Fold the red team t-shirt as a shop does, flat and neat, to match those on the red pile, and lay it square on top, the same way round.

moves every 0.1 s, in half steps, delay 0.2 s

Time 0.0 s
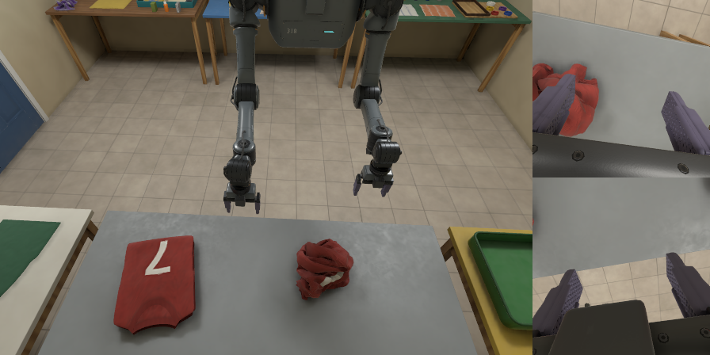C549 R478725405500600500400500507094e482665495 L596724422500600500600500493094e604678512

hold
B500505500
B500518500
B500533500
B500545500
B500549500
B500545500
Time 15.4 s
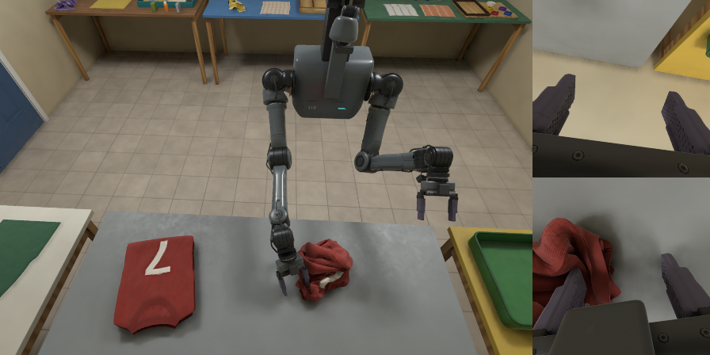C549 R527784353523578442407502464084e515731475 L646718388495564424600500494094e616747484

hold
R502506503499500503492
R503506505500500504482
R505506504
R505508504501500502473
R508508505
R506508506501498502470
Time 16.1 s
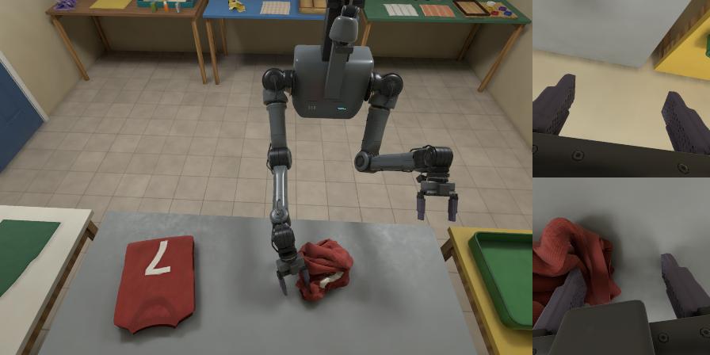C549 R527784353522578442407500464083e515731475 L646718388495564424600500494094e616746484

R502508503
R499508503499500503489
R501506502
R504506502501500502491
R504508502
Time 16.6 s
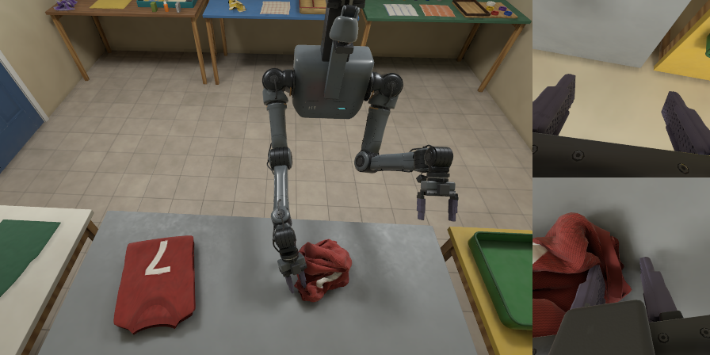C549 R529784354523578442407500464038e516732476 L646718388495564424600500494094e616747484

R501506502499500503490
R502508503
R503508505501502502490
R503508505502500503500
R502508503500500504495
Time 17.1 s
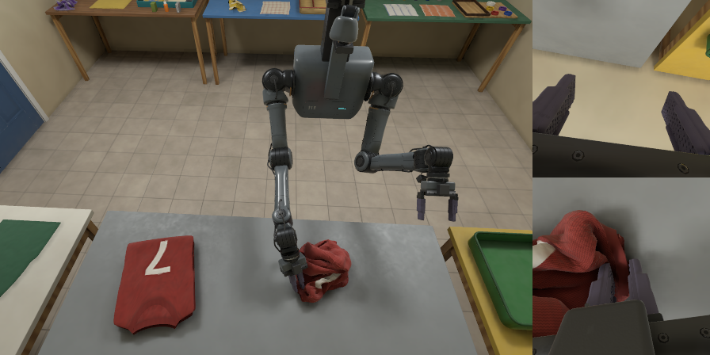C549 R530785354522578442407500464012e516732476 L646718388495564424600500494094e616747484

R502508503
R504508502
hold
hold
R502508503
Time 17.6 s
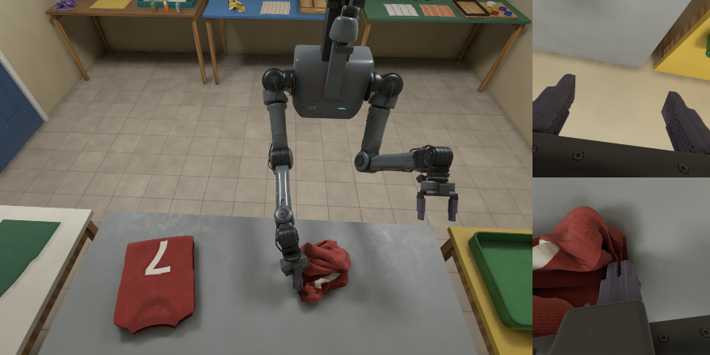C549 R530785354521579442407498464002e517732476 L646718388495564424600500494094e616746484

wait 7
R501494506
R501478509
R502458511
R502442511501500497500
R502438511
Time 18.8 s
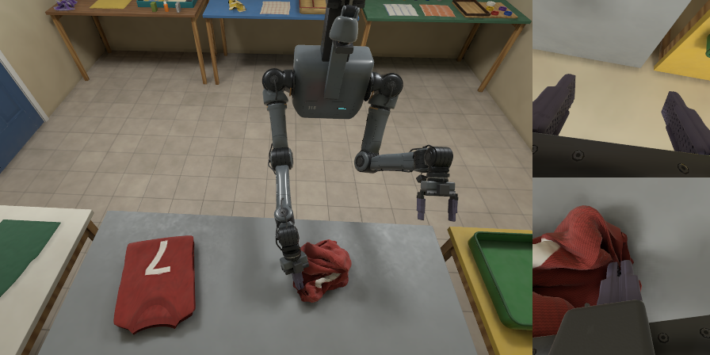C549 R530782356521579443407498464002e517735478 L646718388495564424600500494094e616747484

R500436512
R501436513
R501438513
R501440513499500498500
R501438513496500498500
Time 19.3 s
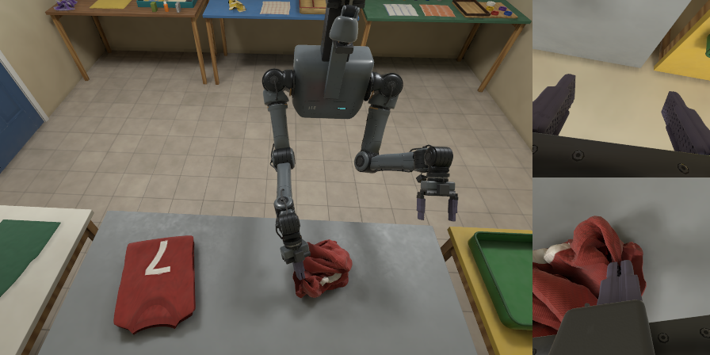C549 R531764359522579443407499464002e520736480 L646718388495564424600500493094e616746484

R502438515493502497500
R504438514493502497500
R504438514495500499500
R505436513495500499500
R506438515495502499500
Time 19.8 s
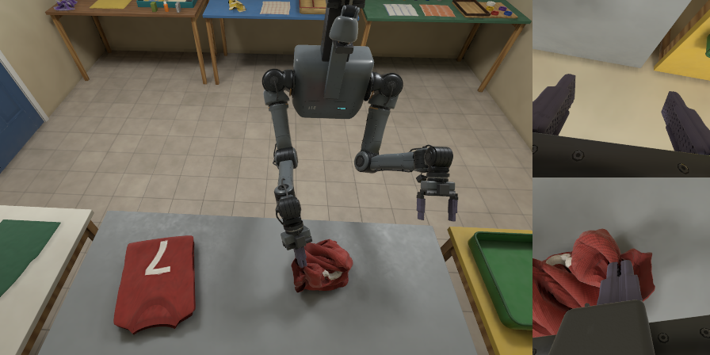C549 R531747363523576439406500465002e523737481 L646718388495564424600500493094e616746484

R505438516495502499500
R505440516493500497500
R506438515493500497500
R509438515496502498500
R507438516496502498500
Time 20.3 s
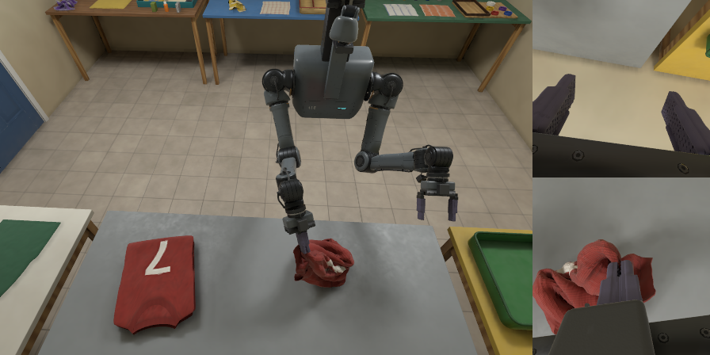C549 R533730368524572435406500466002e527736481 L646718388495564424600500494094e616746484

R509438518493502497500
R509438518493502497500
R511440519495500499500
R511438519495500499500
R511438519495502499500
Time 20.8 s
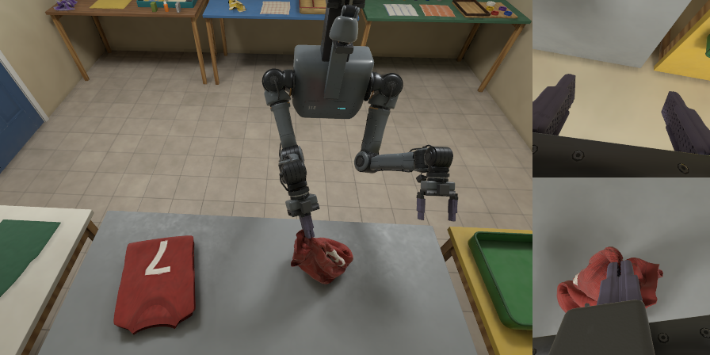C549 R535712373524568431405500467002e530733479 L646718388495564424600500494094e616746484

R511440519495502499500
R511440519493502497500
R511442519493500497500
R510452517495500499500
R507466512
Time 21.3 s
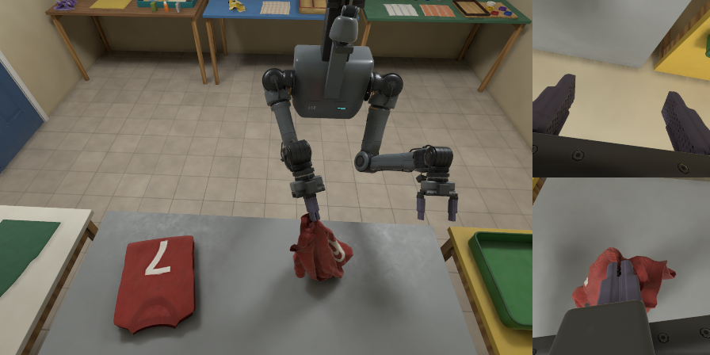C549 R538695378524563427405500469002e531729477 L646718388495564424600500494094e616747484

R503482505
hold
hold
R500500500499500498500
hold
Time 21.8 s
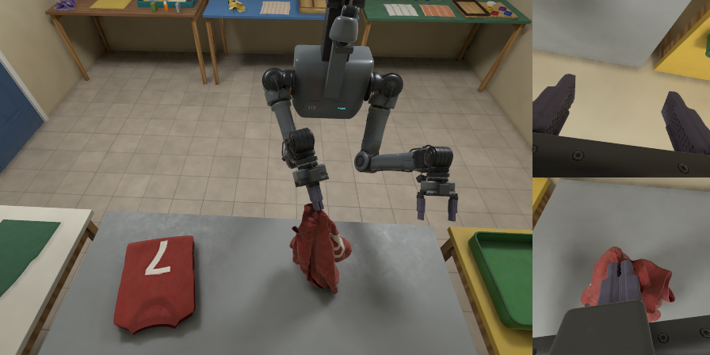C549 R540689380524562426405500469002e532727476 L646718388495564424600500494094e616747484

hold
hold
hold
hold
hold
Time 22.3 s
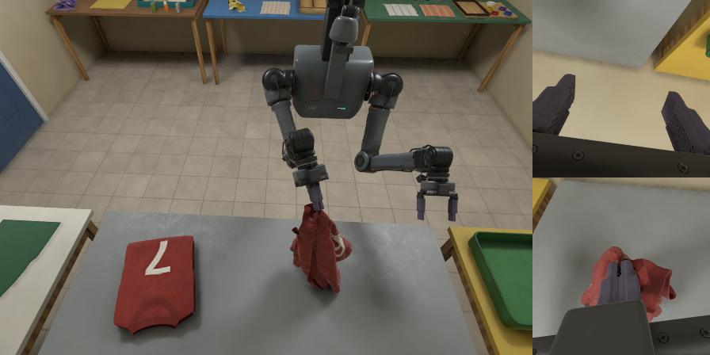C549 R540689381525562425405500469002e532727476 L646718388495564424600500494094e616747484

hold
hold
hold
hold
hold
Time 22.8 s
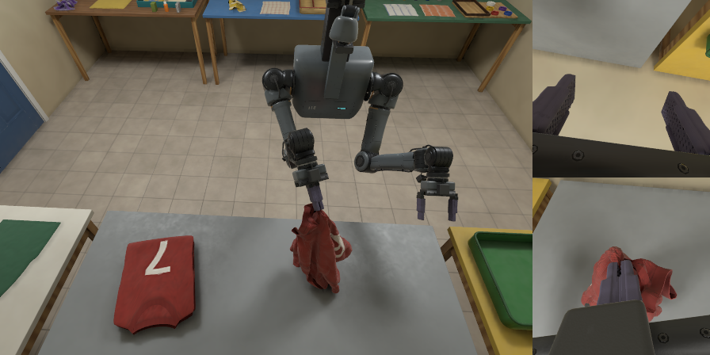C549 R540689381525562425405500469002e532727476 L646718388495564424600500494094e616747484

hold
hold
hold
hold
hold
hold
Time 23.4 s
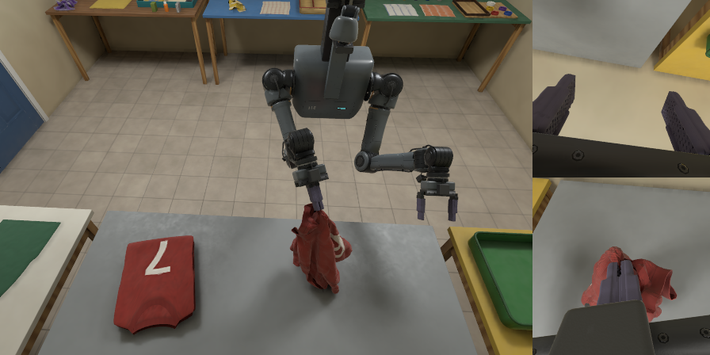C549 R540689381525562425405500469002e532727476 L646718388495564424600500494094e616747484

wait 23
R500498500
R500496500
R500492500e497492499 Le499496505
R500488500e497488502 Le499492510
R500486500e498486501 L500502500
R500486500e500486500 Le499494510
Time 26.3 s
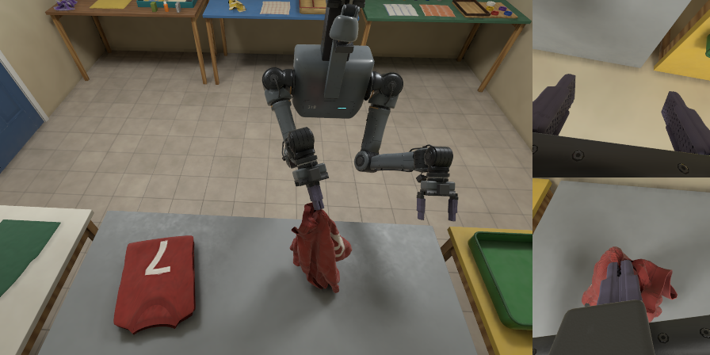C549 R540687381525562425405500469002e532726476 L646718388495564424600500494094e616745485

R500482500e500482500 Le500490512
R502478499e500478500 Le498488513
R502476499e500476500 Le499486514
R500476500e500476500 Le500486516
R500472500e500472500 Le501484518
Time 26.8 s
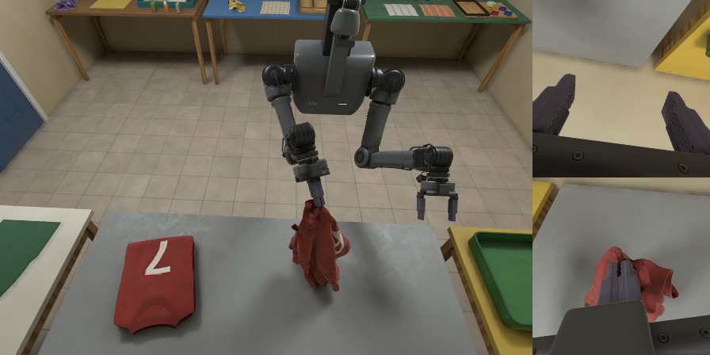C549 R540682380525562425405500469002e532720476 L646719388495564424600500494094e616743488

R500470500e500470500 Le500482519
R500468500e500468500 Le501480521
R500466500e500466500 Le502478520
R500464500e500464500 L500502500e503476521
R500462500e500462500 Le504476523
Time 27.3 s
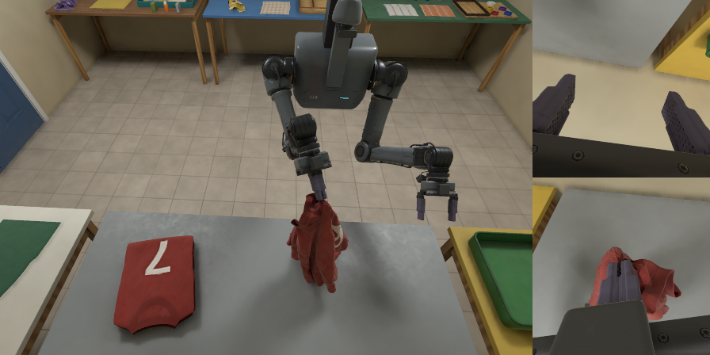C549 R540673380525562425405500469002e532712476 L646719388495564424600500494094e616737493

R500462500e500462500 Le504474523
R500460500e500460500 Le504472523
R500458500e500458500 Le505472525
R500456500e500458500 Le505472525
R500456500e499458498 Le506470522
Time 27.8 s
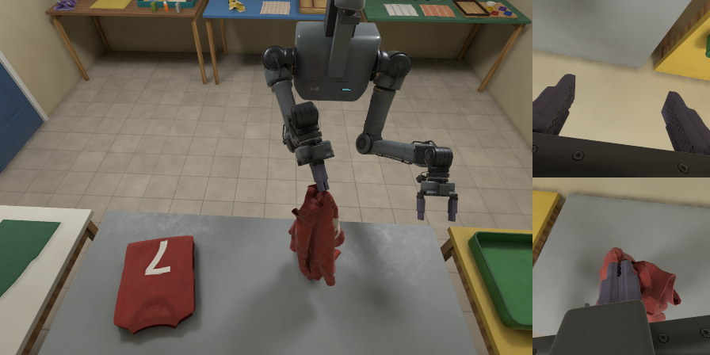C549 R540662380525562425405500469002e532701476 L646719388495565424600500494094e618730499

R500456500e499456498 Le508470521
R500454500e501456497 Le508470521
R500452500e501456497 Le508470521
R500456500e501458497 Le510470520
R500460500e500460500 Le509468518
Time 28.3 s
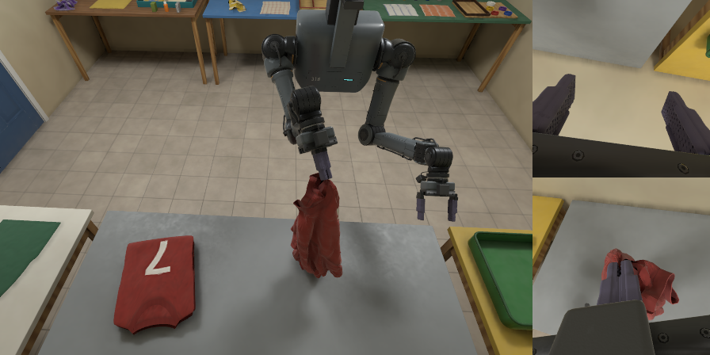C549 R540650381525562425405500469002e532688475 L646719388495564424600500493094e620721505

R500460500e500460500 Le507466519
R500458500e500458500 Le507466519
R500458500e500458500 Le507466516
R500458500e500458500 Le507466516
R500458500e500460500 Le506464515
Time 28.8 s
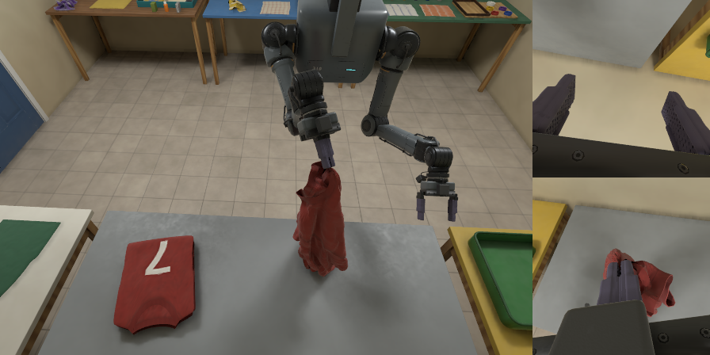C549 R540638381525562425405500469002e532677475 L645719388495564424600500493094e622712510

R500458500e500458500 Le505464513
R500460500e500460500 Le505464513
R500460500e500460500 L500500500e504464511
R500460500e500460500 Le506464510
R499460498e500460500 Le506464510
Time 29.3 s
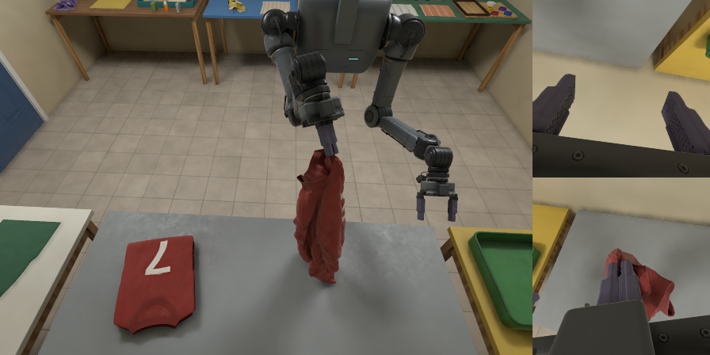C549 R540627381525562425405500469002e532666475 L646719388495564424600500494094e624702514

R500462500e498462501 Le503462510
R500464500e499464503 Le502462508
R500468500e499466503 Le504462507
R500468500e500466504 L500498500e503462505
R500470500e501468502 Le503466505
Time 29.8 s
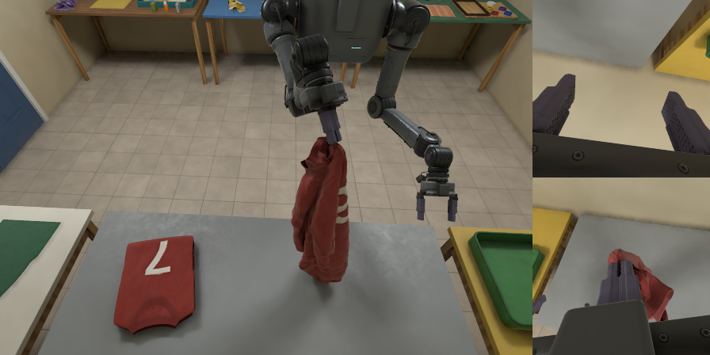C549 R540617380525562425405500469002e531655476 L646719388495564424600500494094e625692516

R500472500e501472502 Le504474502
R500476500e500476500 Le504478502
R500476500e500478500 Le501478502
R500478500e500480500 Le501480502
R500482500e500482500 L500498500e501484502
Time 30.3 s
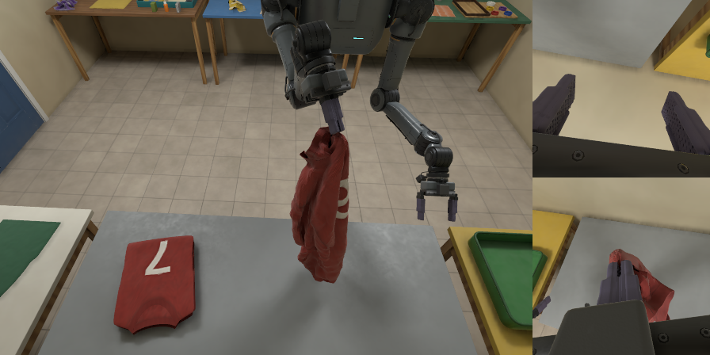C549 R540610380525562425405500469002e532648476 L646719388495564424600500493094e626684517

R500486500e500486500 Le501486502
R500488500e500488500
R500490500e500490500
R500492500e500494500
Re502496499
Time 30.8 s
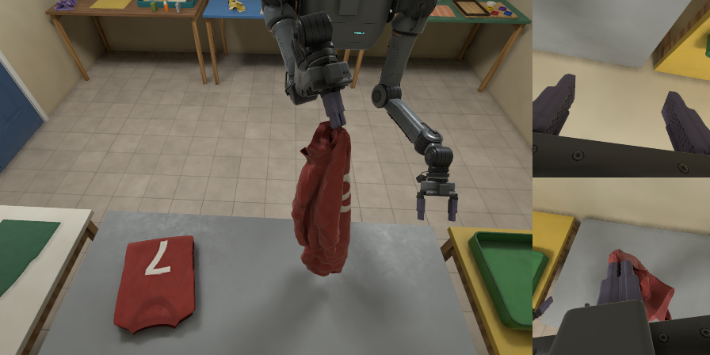C549 R540606380525562425405500469002e532644476 L646719388495564424600500494094e626680517

hold
hold
hold
hold
hold
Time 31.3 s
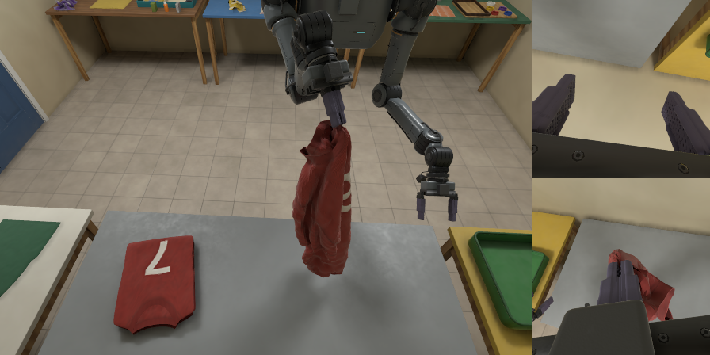C549 R540606380525562425405500469002e532644476 L646719388495564424600500494094e626680517

hold
hold
hold
hold
hold
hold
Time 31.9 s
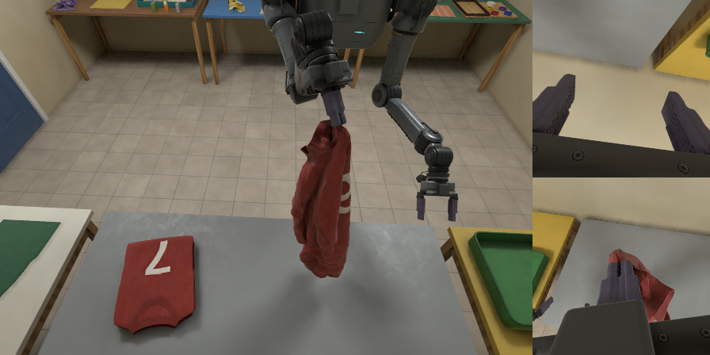C549 R540606380525562425405500469002e532644476 L646718388495564424600500494094e626680517

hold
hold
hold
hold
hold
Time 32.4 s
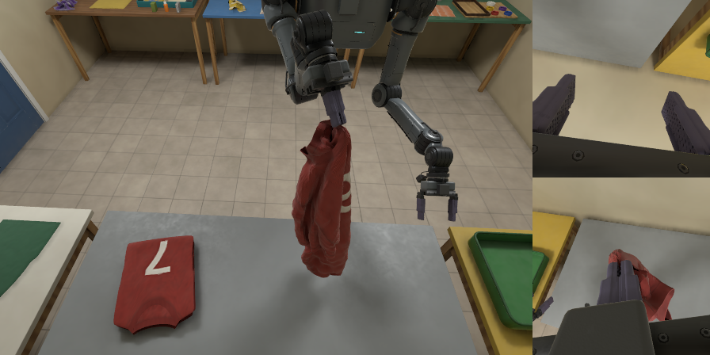C549 R540606380525562425405500469002e532644476 L646718388495564424600500494094e626680517

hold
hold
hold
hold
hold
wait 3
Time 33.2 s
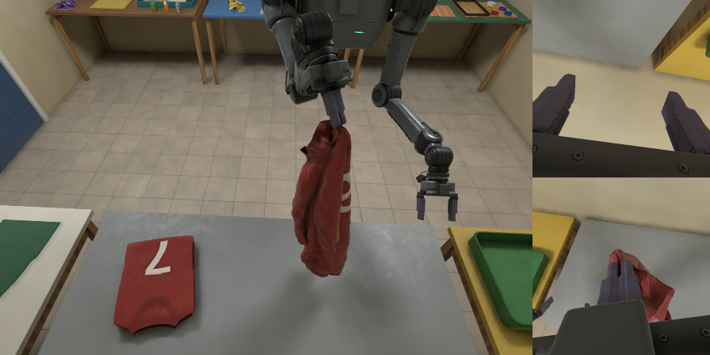C549 R540606380525562425405500469002e532644476 L646718388495564424600500494094e626680517

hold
R498500501498496504500
R498502501498492508500
R498506504498488513500
R498508504496484516500
R497508502496482516500
R497508502497482518500
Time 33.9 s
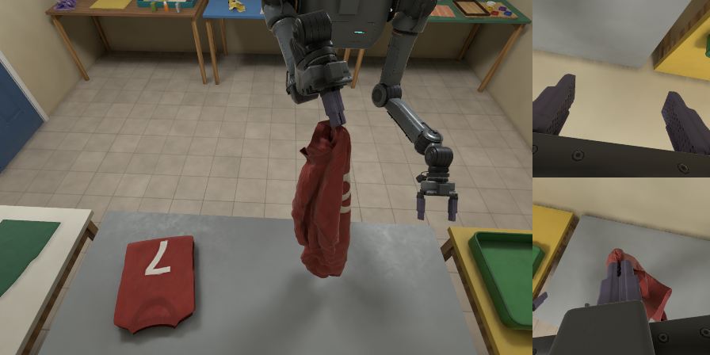C549 R539607381525563426408493462002e533644476 L646718388495564424600500494094e626680517

R497508502497482518500
R498510504496482516500
R498510504496482516500
R498510504497482518500
R497508502495484519500e494506501
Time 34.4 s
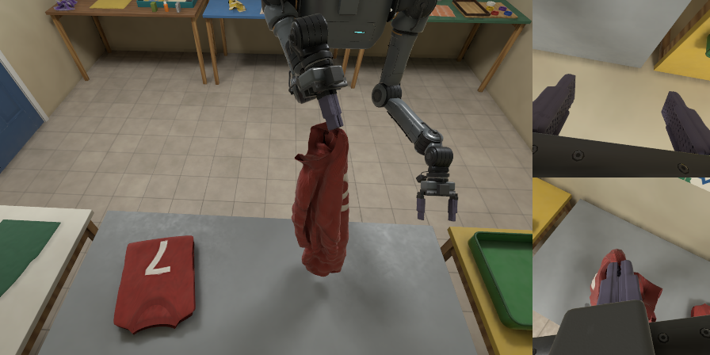C549 R539609382527565429419476447002e536643477 L646718388495564424600500494094e626680517

R497508502494484517500e492508502
R495510503496482516500e498504501
R496508505497482518500e498502501
R498508504497482518500e498502501
R497510502496482516500e501502502
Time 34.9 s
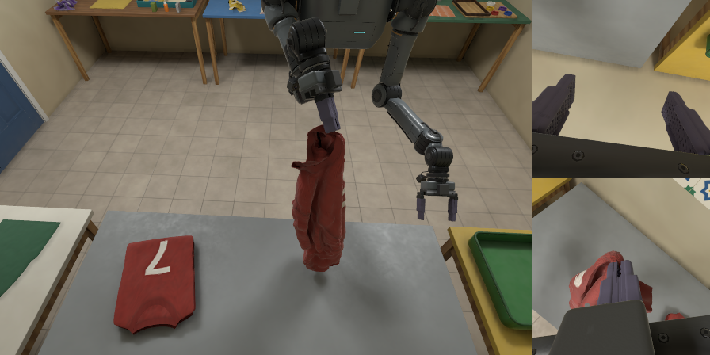C549 R538612383528567431434461436002e535644477 L646718388495564424600500494094e626680517

R495510503496482516500e498502501
R495510503497482518500e496502500
R495510503497482518500e497504502
R497510502496482516500e497504502
R498508504496482516500e498504501
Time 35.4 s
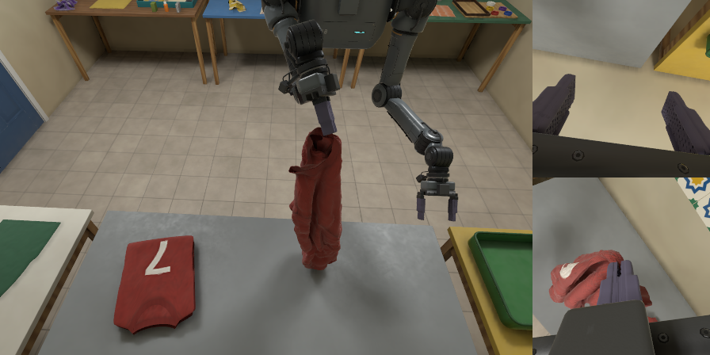C549 R536615383528570434454449427002e534645478 L646718388495564424600500494094e626680517

R498510504496482516500e499504503
R495510503495480515500e499504503
R495510503495480515500
R497510502496482516500
R498510504496482516500e498502501
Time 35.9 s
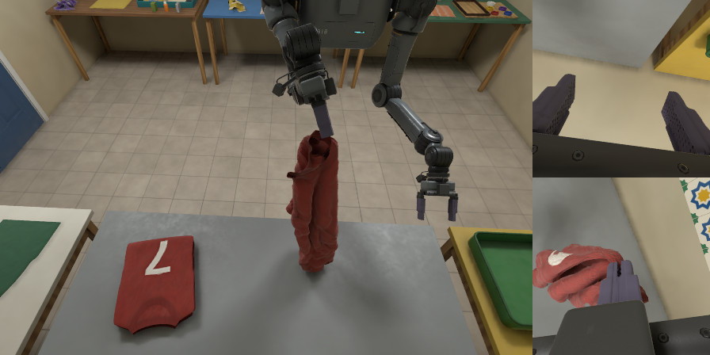C549 R535618384529572436477441423002e534646478 L646718388495564424600500494094e626680517

R495510503495480515500e497504502
R495510503495480515500e497504502
R497508502495480515500e498502501
R498510504497480514500e498502501
R498512504498480515500e498502501
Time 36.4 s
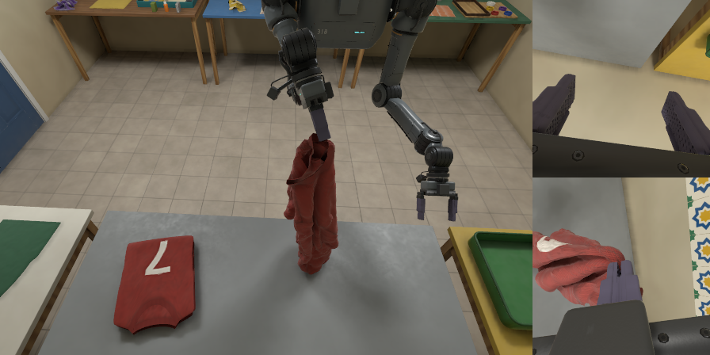C549 R534621385529573439501436424002e533647479 L646718388495564424600500494094e626680517

R495510503496480516500e498502501
R495510503495480515500e497504502
R495510503495482515500e497504502
R497510502496482516500e498504501
R497510502496480516500e501502502
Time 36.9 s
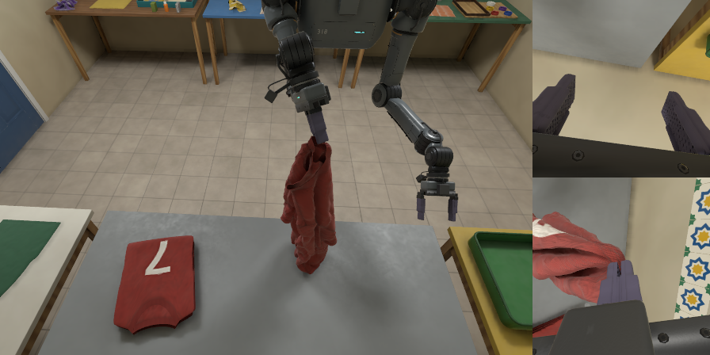C549 R533624386530575442525435428002e533648479 L646718388495564424600500494094e626680517

R495512503495480515500e497504502
R496512505497480514500e495506503
R495512503497480514500
R497508502495480515500
R497508502495484512500
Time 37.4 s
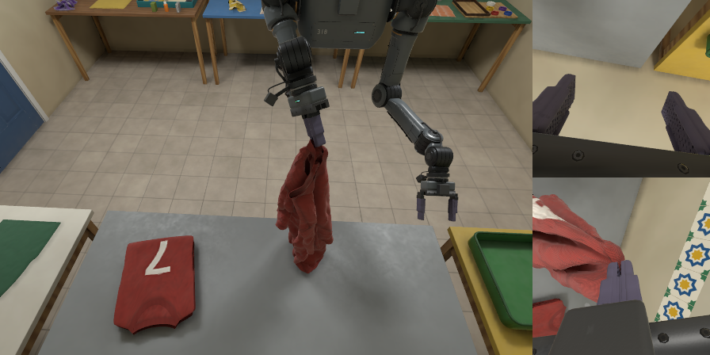C549 R532627387529578444547438438002e532649480 L646718388495564424600500494094e626680517

R497506502498490508500
hold
hold
hold
hold
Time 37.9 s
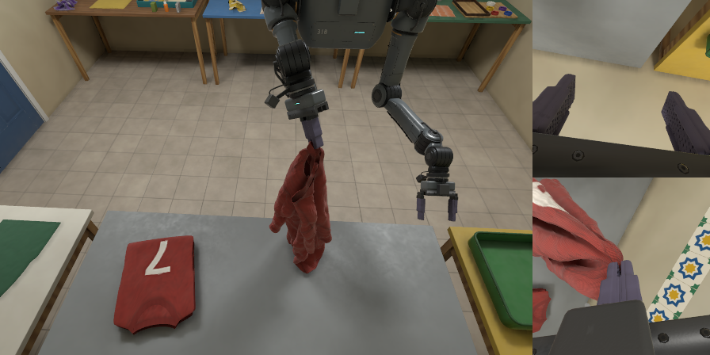C549 R531629387529579446558440445002e532649480 L646718388495564424600500494094e626680517

hold
hold
hold
hold
hold
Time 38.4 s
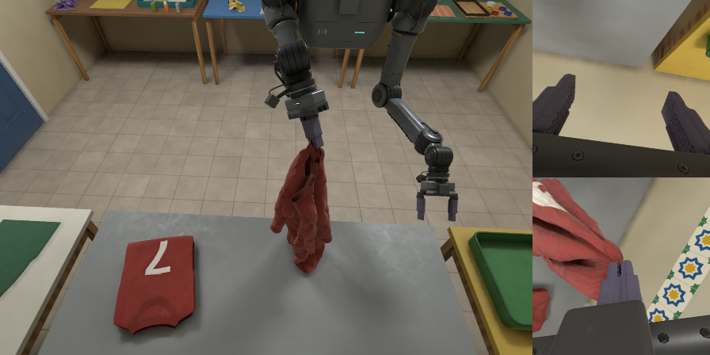C549 R531629387529579446558440445002e532649480 L646718388495564424600500494094e626680517

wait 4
R500500500498498501500
R499498503 L493496500498506501500
R501498506498496504500 L483490499498514501500
R503496510496494505500 L470482497498520504500
R503494512494494506500e498510508 L463478496496526505496
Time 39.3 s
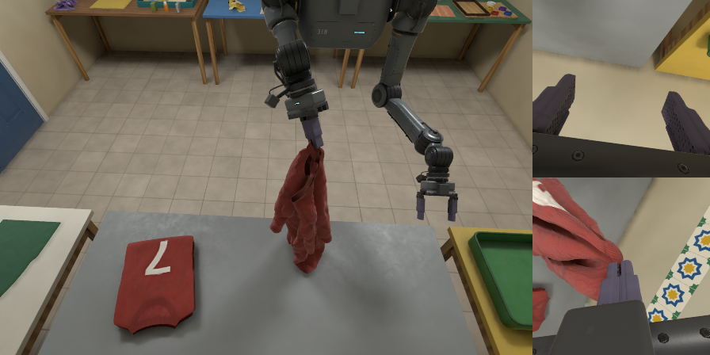C549 R531629388529578445559440446002e533649481 L644718388492564423600500490094e626680517

R503494512494494506500e495510508 L461478497496528505500
R503496512494492506500e498510508 L462478499496528505494
R503494512494492506500 L460476498497528507500
R503496512494492506500 L460476498497530507500
R503494512494492506500 L461478497496530505500
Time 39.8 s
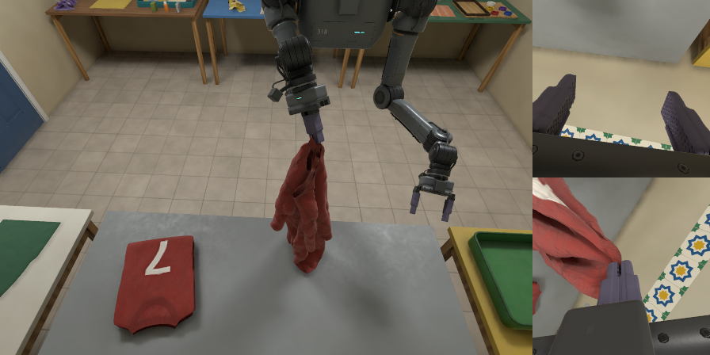C549 R532628391528577443566441453002e532652483 L634712387471560426594503466088e627678511

R503496512494492506500 L462478499496528505497
R503494512494492506500e495510508 L462478499498528504500
R503494512494492506500e492510507 L461478500498530504500
R503494512493494504500e498510508 L462476499496528505500
R503496512493494504500e498508508 L462476502497528507497
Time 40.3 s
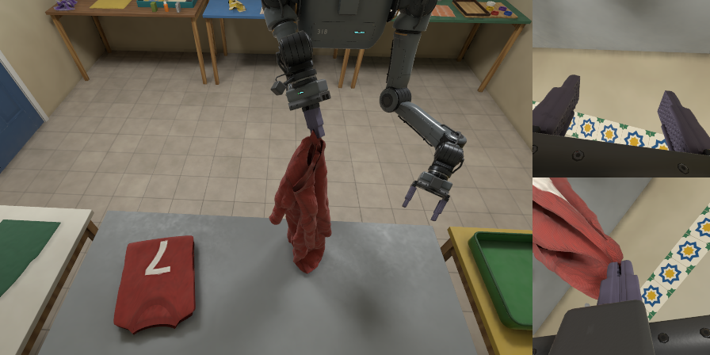C549 R533626395528575441572443461002e532654485 L623706387449557435581506442085e632675501

R503496512494492506500e497508507 L462476502497530507500
R503494512494492506500e497506507 L462476499496530505500e539478463
R503494512494492506500e497508507 L463478501496528505500e546478468
R503494512494492506500e497506507 L464478503496528505497e542474466
R504494511494492506500e497506507 L464476503496528505500e538470461
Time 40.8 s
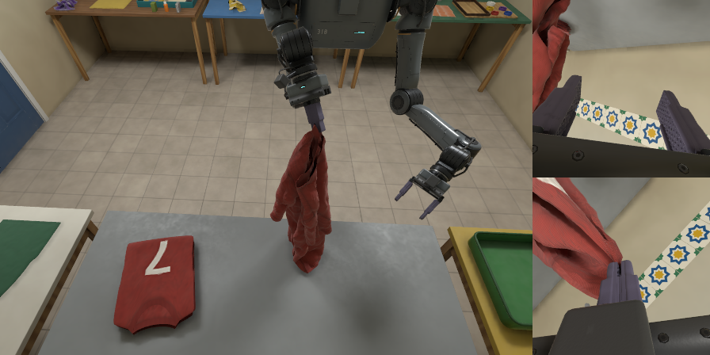C549 R534625398528573438578445470002e532656487 L612699388430551450561507421082e640669491

R504494511494492506500e498508508 L464476503496528505500e539464460
R503496512494492506500e498508508 L464476503496528505500e543458458
R503496512494494506500e497508507 L464476503496528505497e543452456
R503494512494494506500e496508505 L464478503498528504500e537446452
R503494512494492506500e496508505 L465478504498528504500e528440449
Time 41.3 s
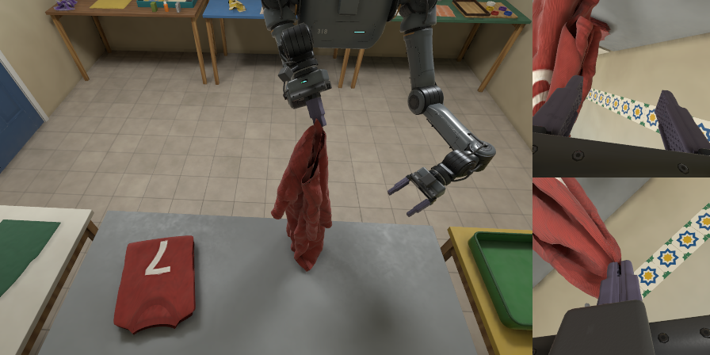C549 R535624402529571436583448479002e531658489 L602692389417546469538505408076e651659480

R503494512494492506500 L464476505497530507500e517430443
R503494512494492506500 L465478504497528507496e505422439
R504494511495494503500 L472480503498524504500e492422444
R503496510495494503500 L471486506498522504500e474422445
R502498508496494505500e496506505 L475488505498520504500e457418447
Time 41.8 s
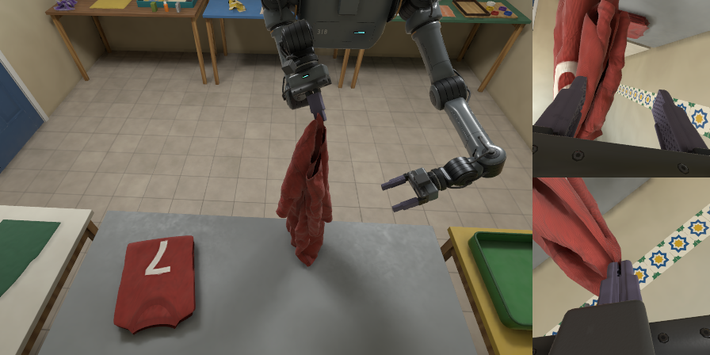C549 R536622405529569434587452487002e531660490 L593686390409541491512504401072e654640465

R500496507497496502500e489504502 L479488501497514502500e452430459
R500496504497498502500e495502503 L486488499498512501500e459450473
R501498506498496504500e499502503 L490490499497512499500e476468484
R501498506e498502501 L492490498497512499500e499482494
R501496506497498502500e499502503 L486492504499512503497e508488498
